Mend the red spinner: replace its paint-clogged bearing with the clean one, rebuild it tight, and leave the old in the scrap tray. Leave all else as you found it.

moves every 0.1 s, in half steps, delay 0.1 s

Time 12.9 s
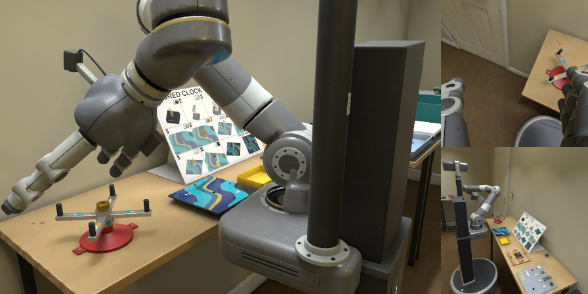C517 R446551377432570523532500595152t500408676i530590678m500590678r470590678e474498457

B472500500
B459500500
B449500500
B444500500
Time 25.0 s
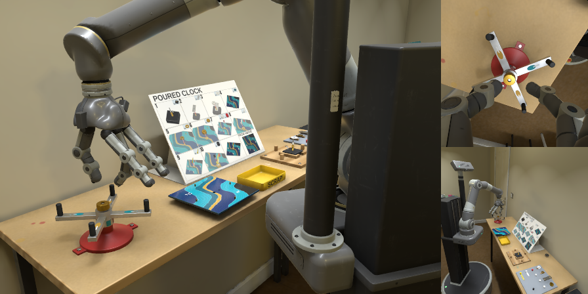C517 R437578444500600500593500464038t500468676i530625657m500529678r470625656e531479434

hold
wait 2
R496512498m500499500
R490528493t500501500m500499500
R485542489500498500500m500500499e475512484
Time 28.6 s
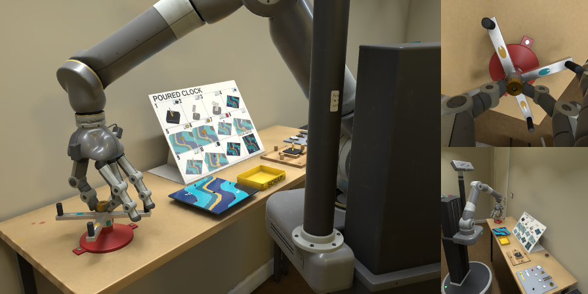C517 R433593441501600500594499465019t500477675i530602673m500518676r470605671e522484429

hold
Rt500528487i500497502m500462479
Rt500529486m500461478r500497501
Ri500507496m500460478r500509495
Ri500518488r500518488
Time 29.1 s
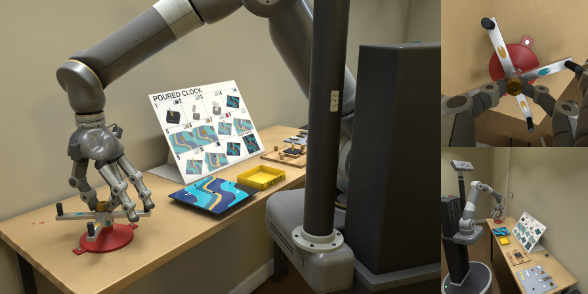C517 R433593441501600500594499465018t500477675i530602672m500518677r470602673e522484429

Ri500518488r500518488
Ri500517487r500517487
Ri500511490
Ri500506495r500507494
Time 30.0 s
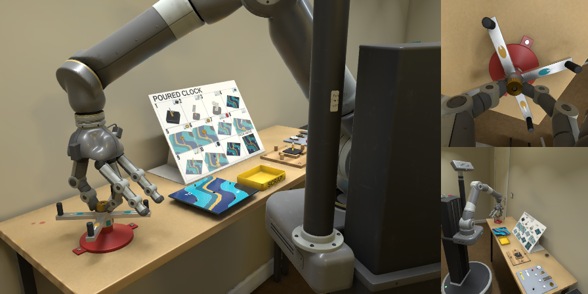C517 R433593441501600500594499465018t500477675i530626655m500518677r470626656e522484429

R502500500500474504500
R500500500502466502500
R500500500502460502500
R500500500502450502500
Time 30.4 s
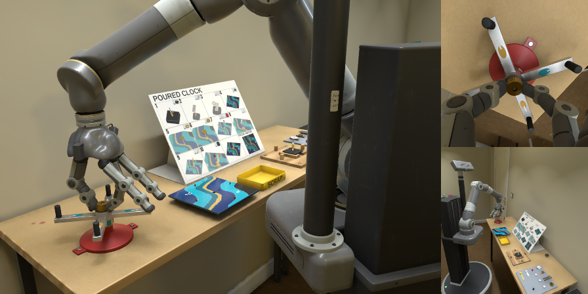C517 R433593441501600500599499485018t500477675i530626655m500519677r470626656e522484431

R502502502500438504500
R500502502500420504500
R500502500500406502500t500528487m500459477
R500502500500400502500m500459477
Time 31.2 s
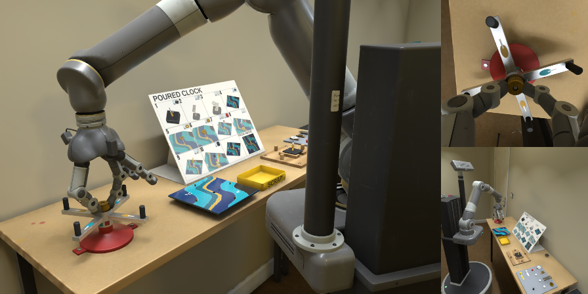C517 R434593441501600501541499591018t500479674i530626655m500520677r470626656e523483439

R498502500498400502500
R498502500498398502500
R498502500496398502500t500526488m500458476
R496502498496398500500
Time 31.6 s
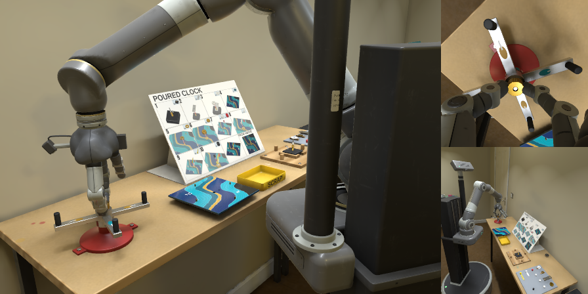C517 R434593441500600501466499594018t500479674i530626655m500520677r470626656e524483443

R496502498498398500500
R496502498498400500500
R496502496498400498500m500458475
R496502496498400498500
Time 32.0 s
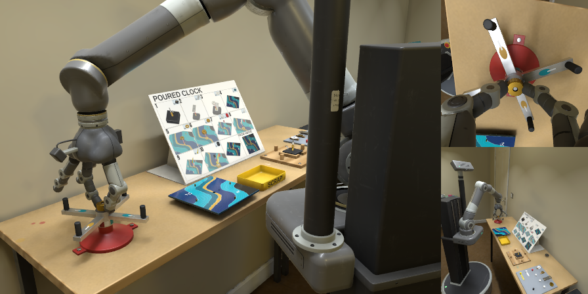C517 R434593441499600501410499543018t500479674i530626655m500519677r470626656e524483447

R496502496498398498500
R496502496498398498500m500458475
R496502494498400498500
R498502494498400498500
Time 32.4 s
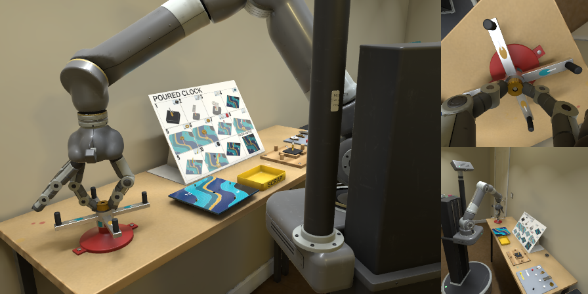C517 R434593442499600501406499467018t500478674i530626655m500519677r470626656e524484452

R498502494500400498500
R498502494500400498500
R498502494500400498500
R500502494500400498500
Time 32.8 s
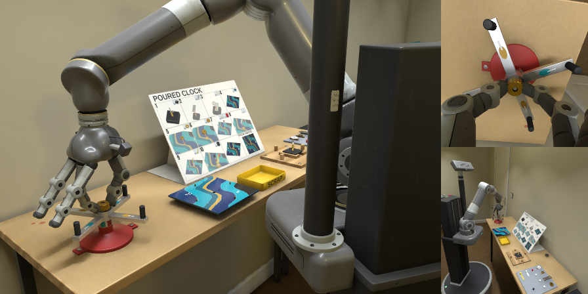C517 R433593442499600500447499415018t500478674i530626655m500519677r470626656e524484456

R501502492502400498500e493506512
R501502492502400498500m500457475
R502502494502400498500
R502502494502400500500
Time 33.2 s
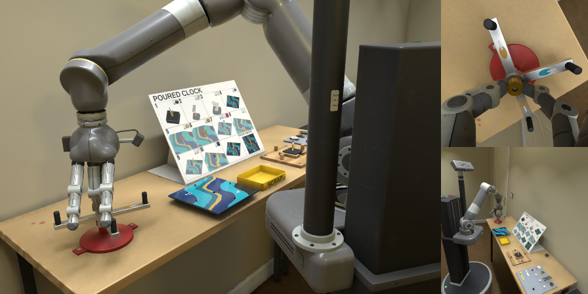C517 R433592441500600500531500405018t500478674i530626655m500519677r470626656e523486461

R502502494502400500500
R502502496502400500500
R502502496500412500500
R502502496500432500500
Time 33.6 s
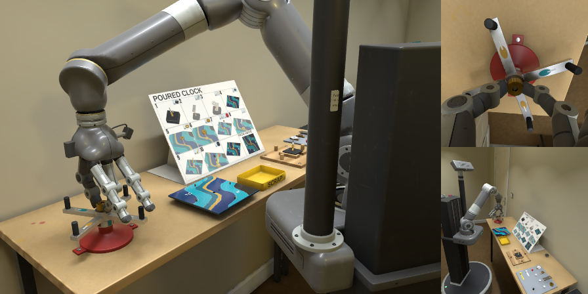C517 R433592441500600500588500452018t500478674i530626655m500519677r470626656e522488466

R502502498502456500500
hold
Rm500457474
hold
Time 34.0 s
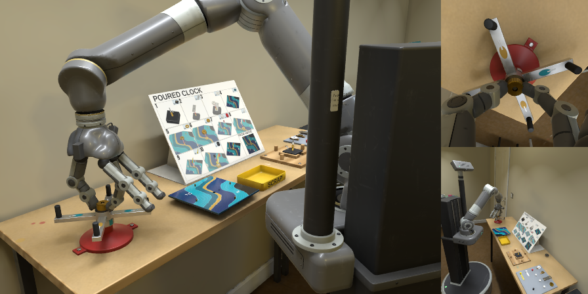C517 R433592441500600500597500477018t500478674i530626655m500519677r470626656e522489467

Rt500525489m500459476
Rt500513496m500479491
R502502498500504502500t500499500m500500501
R502502498500508502500t500498500m500501500
R502502498500510500500t500498500m500502500
R500502498500524500500t500497499m500503499
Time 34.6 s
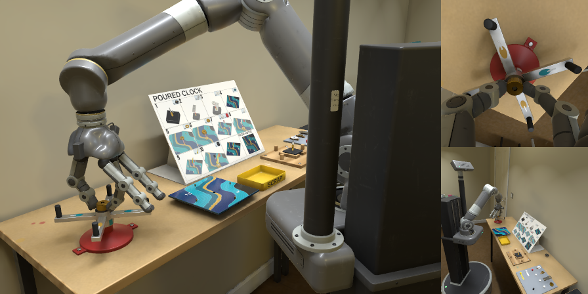C517 R433592441500600500596500474023t500475675i530626655m500522678r470626656e522489467

R500500500500542500500t500495500m500506500
R502500502500564500500t500494500i500499501m500507500r500499501
R500500500500588500500t500496501m500505500
R500500500500600500500t500498501i500499501m500502500
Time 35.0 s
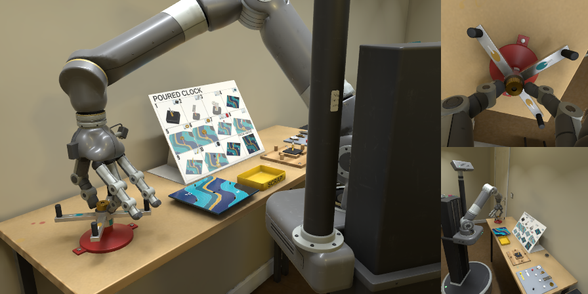C517 R433593441500600500578500438034t500470675i530626656m500528678r470626656e522487463

R500498500500602500500
R500498500500602500500
R500500500500604500500
R500500500500604500500
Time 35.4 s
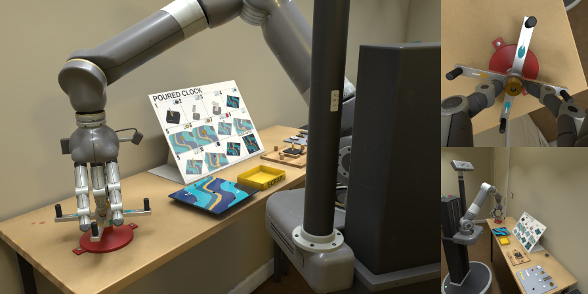C517 R433593441500600500510500400037t500469676i530625656m500529678r470625656e523486458

R502498500500602502500
R502498500500602502500
R502500500500602500500
R500502500500602500500
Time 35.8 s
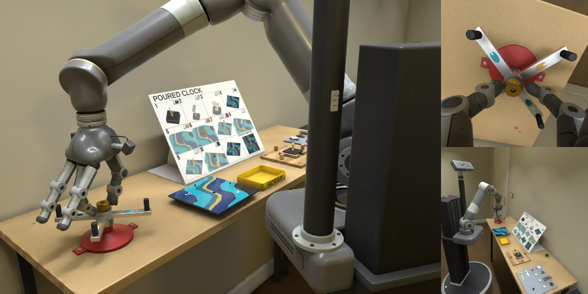C517 R433593441500600500435500424037t500469676i530625657m500529678r470625656e523484453

R500500500500602500500
R502498500500602500500
R500500500500602500500
R500500500500602500500
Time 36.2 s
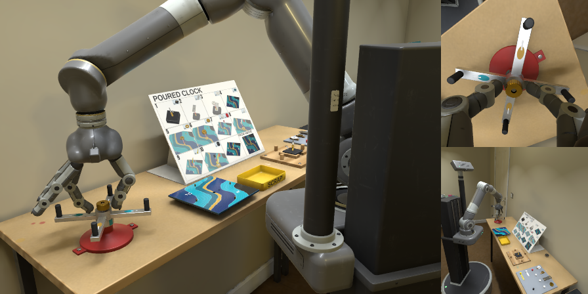C517 R433593441500600500400500494037t500469676i530625657m500529678r470625656e523484449

R500500500500602500500
R500500498500602502500
R500500500500602502500
R502498500500602500500
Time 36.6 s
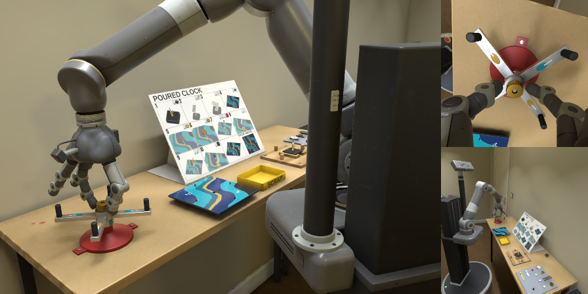C517 R433593441500600500426500568037t500469676i530625657m500529678r470625656e524483445

R502500500500602500500
R500500500500602500500
R500500500500602500500
R500500500500602500500
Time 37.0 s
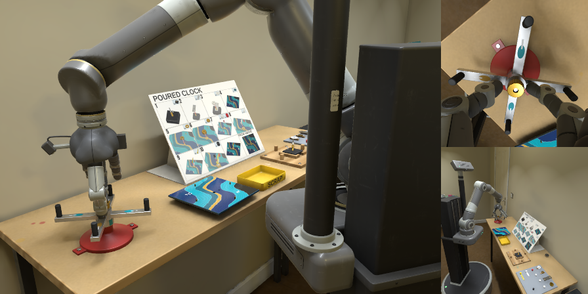C517 R433593441500600500497500600037t500469676i530625657m500529678r470625656e523483441

R500500500500602500500
R500500500500602500500e500500474
R500500500500602500500
R500500498500602500500
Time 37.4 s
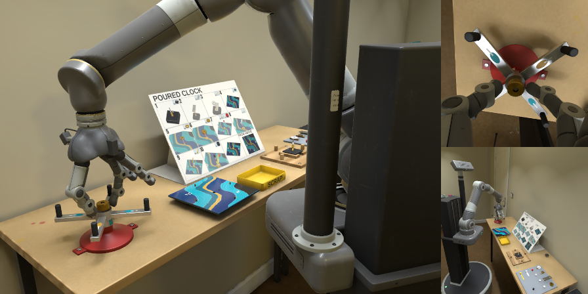C517 R433593441500600500570500571037t500469676i530625657m500529678r470625656e523483436

R500500500502602500500
R500500500502602500500
R500498500500602500500
R502498502500582500500
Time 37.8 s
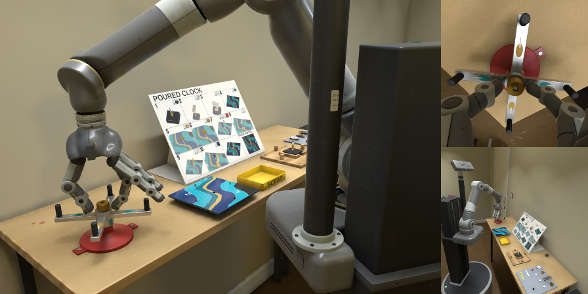C517 R433593441500600500600500499037t500469676i530625657m500529678r470625656e523483431

R502500500500552500500
R502502500500532500500e498506470
R500502500500526500500e496512446
R500500498500518500500
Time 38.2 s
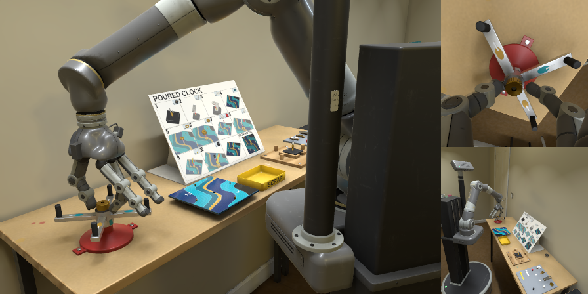C517 R433593441500600500592500461037t500469676i530625657m500529678r470625656e523485424

R500498500e499502482
hold
hold
Rt500506500m500493500
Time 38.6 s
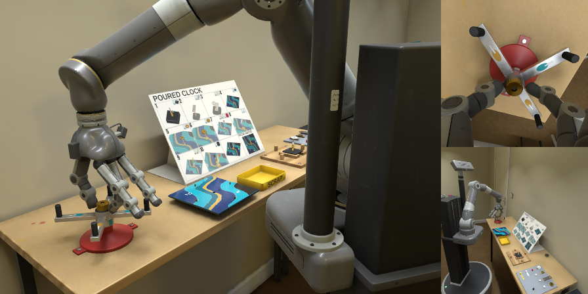C517 R433593441500600500590500456037t500469676i530625657m500529678r470625656e522485422

Rt500508500m500484497
Rm500484496
Rm500484495
Rt500506500m500482493
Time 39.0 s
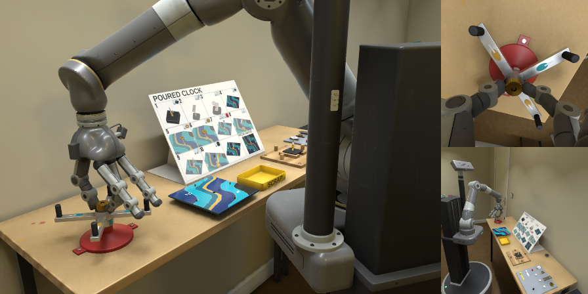C517 R434593441500600500590500456023t500474676i530625657m500520677r470625656e522485422

Rt500509499
Rt500513498
Rt500515496
Rt500517495
Rt500517493
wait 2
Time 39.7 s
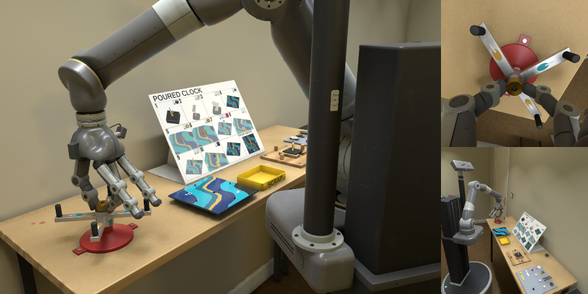C517 R433593441500600500590500456021t500477677i530625657m500522677r470625656e522485422

R502500500500476500500
R502500500500450500500
R502500500500424500500
R502500500500404500500
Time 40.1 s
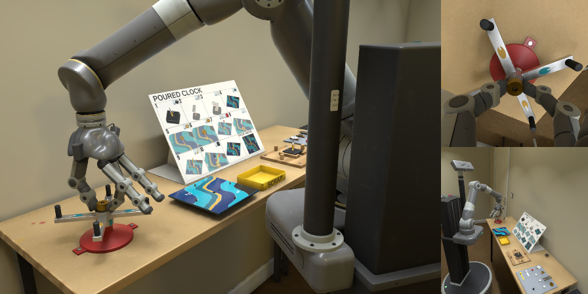C517 R433593441500600500598500481021t500477676i530625657m500522677r470625656e522485423

R502498500500398500500
R500498500500396500500
R500500500500396500500
R500500500500396500500
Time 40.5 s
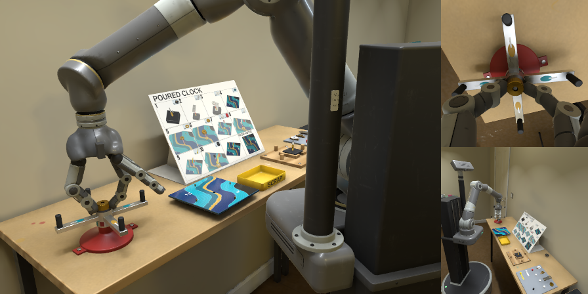C517 R433593441500600500576500565022t500478676i530625657m500523677r470625656e523483430

R498498500500396502500
R498498500500398502500
R498498500500400500500
R496498500498400500500
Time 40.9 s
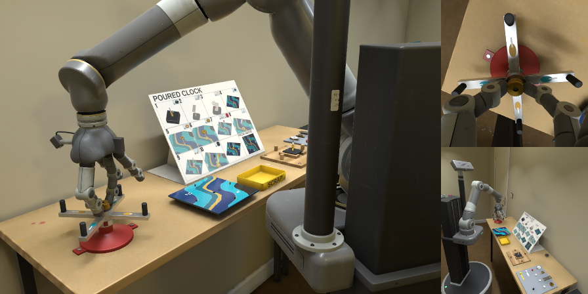C517 R434593441500600501516499599022t500478676i530625657m500523677r470625656e524483434

R496500500498400500500
R496498498500400500500
R496498498500400500500
R496500498498400500500
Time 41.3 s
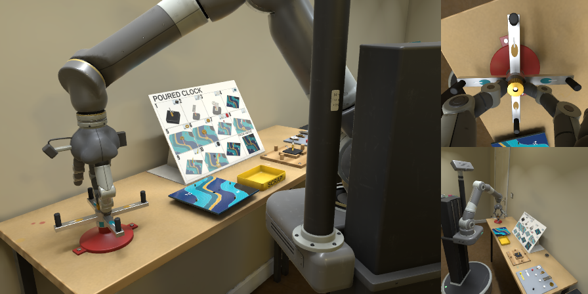C517 R434593441500600501434500576021t500478676i530625657m500522677r470625656e523483440

R498500498498400500500e501500512
R498500498498402500500
R498498498500402500500
R498498498500402500500
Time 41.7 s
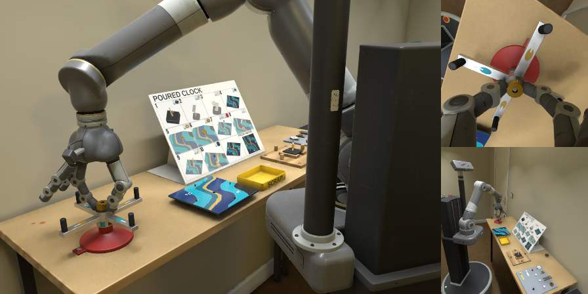C517 R434593441500600500402500518021t500478676i530625657m500522677r470625656e524483442

R498500498498400500500
R498500496498400500500
R498498496500402500500
R498498496500400500500
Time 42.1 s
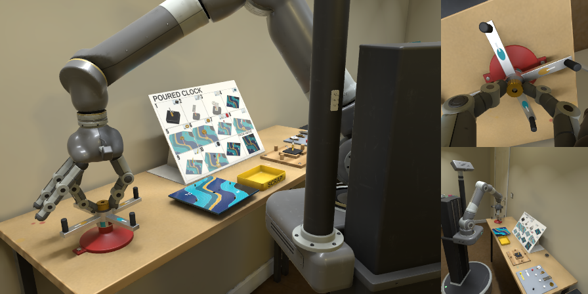C517 R434592441500600500423500436021t500477676i530625657m500522677r470625656e524483448

R498500496500400500500
R498500496500402500500t500500499
R498500496500402500500
R500500498500400498500t500502499e497504512
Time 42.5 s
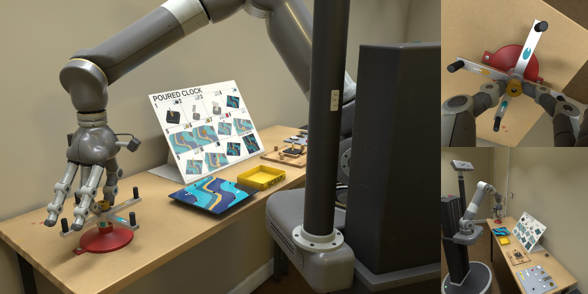C517 R433592441499600500490500401022t500473676i530625657m500518676r470625656e524484452

R500498502500402500500t500508498
R498498502500402500500t500512497
R498500502500402500500t500517496
R498500500500400500500
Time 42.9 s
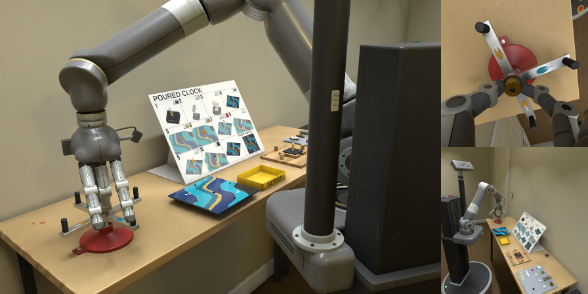C517 R434592441500600500562500421021t500475676i530625657m500519676r470625656e523485456

R498498498500402500500
R498500498500420500500t500503499
R498500498500440500500t500504498
R498498498500466500500t500505497
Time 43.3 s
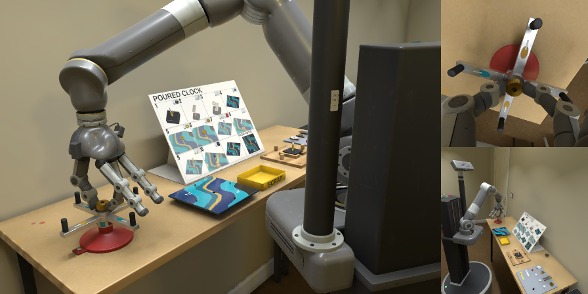C517 R434592441500600500595500468022t500475677i530625657m500521677r470625656e523486459

R498500498t500508496
Rt500510495
Rt500511495
Rt500502500m500486495
Rt500500501m500494498
R498498498500504500500t500499500m500501500
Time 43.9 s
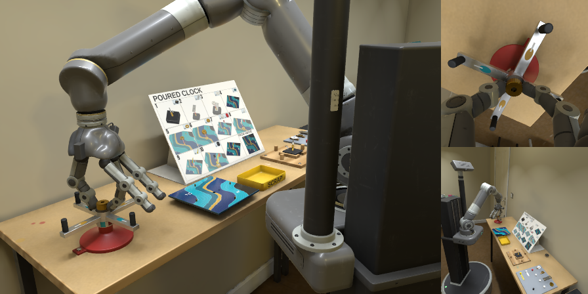C517 R434592441500600500597500478023t500474676i530625657m500520677r470625656e523486460

R498500498500510500500t500499500m500502500
R498500500500516500500t500497500m500503500
R500500500500530500500t500496500m500503500
R500500500500548500500t500493499m500508500
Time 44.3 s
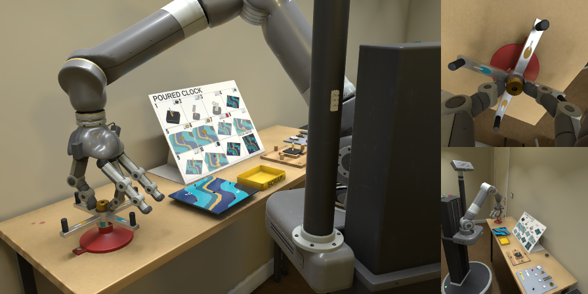C517 R433592441500600500593500464029t500472676i530625657m500524677r470625656e523486460

R500500500500572500500t500494500m500507501
R502500500500594500500
R502500500500602500500t500498500
R500500500500602500500m500501500
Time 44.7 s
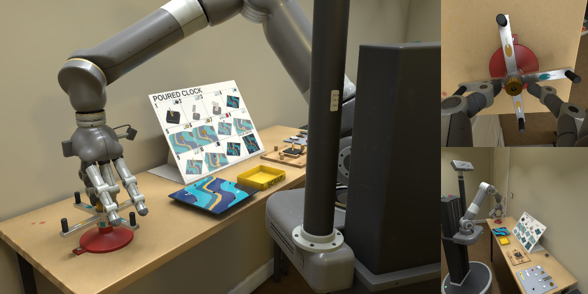C517 R433592441500600500551500414041t500466676i530625657m500531678r470625656e523485456

R500500500500602500500m500501500
R500498500500602500500
R502498500500602500500
R502500500500602500500
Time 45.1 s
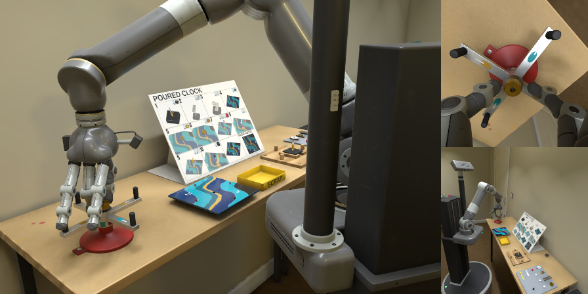C517 R433592441500600500474500403042t500466676i530625657m500532678r470625656e523484451

R500500500500602500500
R500500500500602500500
R500500500502602500500
R502500500500604500500
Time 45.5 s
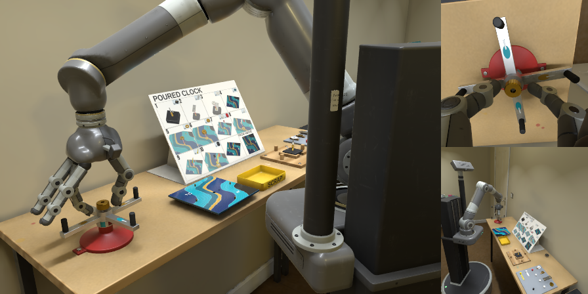C517 R433592441500600500413500452042t500466676i530625657m500532678r470625656e523483447

R502498500500602502500
R500498500500602500500
R500500500500602500500
R500502500500602500500
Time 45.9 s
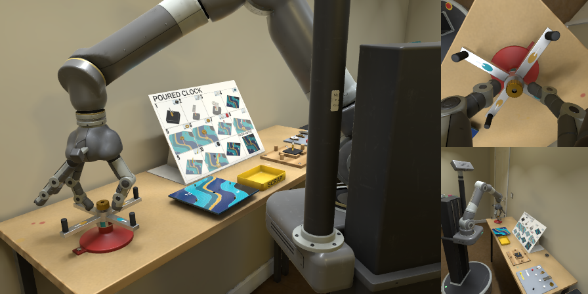C517 R433592441500600500404500529042t500466676i530625657m500532678r470625656e523483443

R502500500500602500500
R500498500500602500500
R500500500500602500500
R500500500500602500500e502500474
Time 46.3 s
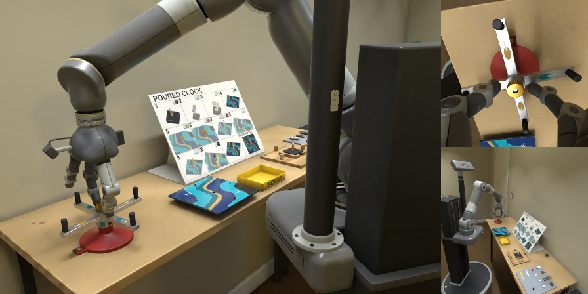C517 R433592441500600500455500589042t500466676i530625657m500532678r470625656e523483439

R500500500500602500500
R500500498502602500500
R500500500502602500500
R500498500500602502500
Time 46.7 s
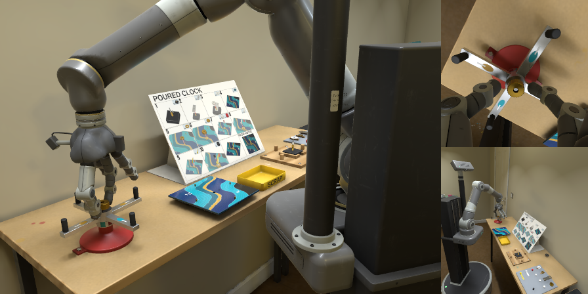C517 R433592441500600500533500595042t500466676i530625657m500532678r470625656e523483434

R502498500500602502500
R502500500500604500500
R500502500500602500500
R500500500500602500500
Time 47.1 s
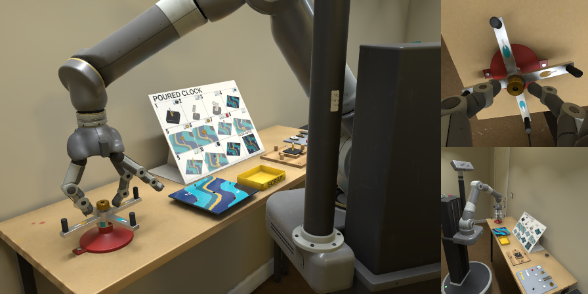C517 R433592441500600500591500542042t500466676i530625657m500532678r470625656e523483430

R500498500500602500500
R500500500500600500500
R500502500500584500500
R502500500500560500500e498506472
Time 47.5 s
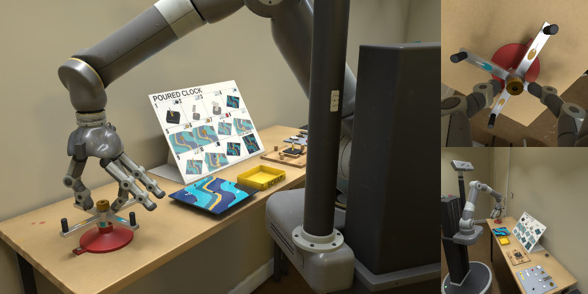C517 R433592441500600500595500470042t500466676i530625657m500532678r470625656e523484425

R502498500500532500500
R500498498500510500500
R500500502
hold
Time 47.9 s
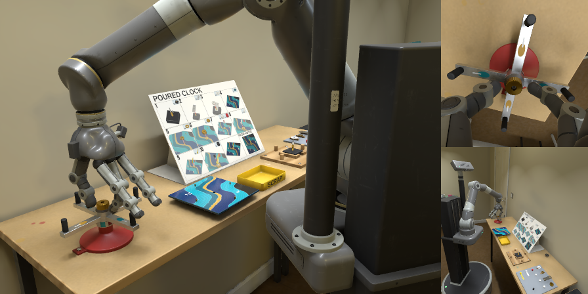C517 R433592441500600500590500456042t500466676i530625657m500532678r470625656e523485422

Rt500507500m500491500
Rt500511500m500484497
Rm500484496
Rm500484496
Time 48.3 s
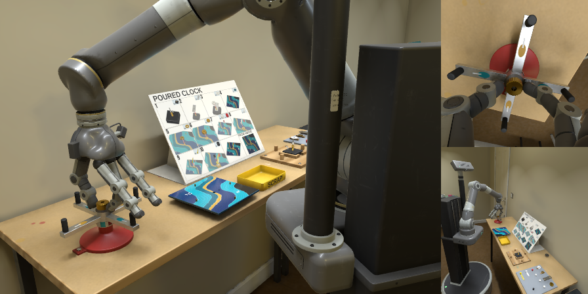C517 R433592441500600500590500456024t500474676i530625657m500521677r470625656e523485422

Rt500505500m500483494
Rt500508499m500483493
Rt500511498
Rt500513497
Rt500515495
Rt500516494m500483493
hold
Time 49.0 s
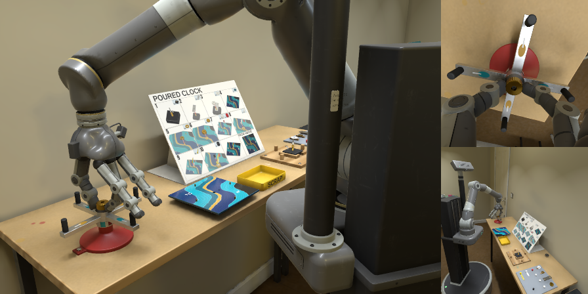C517 R433592441500600500590500456021t500476677i530625657m500521677r470625656e523485422

hold
R502500500500478500500
R502500500500450500500
R502500502500424500500
R500500500500406500500
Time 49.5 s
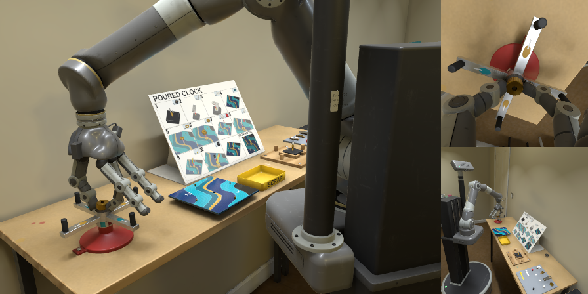C517 R433592441500600500598500481021t500477676i530625657m500521677r470625656e523484425

R500500502500398500500
R500500502500396500500
R500500500500396500500
R498498502500396500500
